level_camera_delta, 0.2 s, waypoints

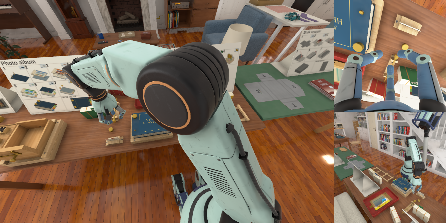R -255 471 298, 1 100 0, -100 1 2, 40, tips 0 -28 146, 24 14 146, -24 15 146. Base. Head -10 55. Camera 1421, 0 82 57, 100 0 0

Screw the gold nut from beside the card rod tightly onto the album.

R490501497499454500500t500500500i500500500m500500500 B500500500
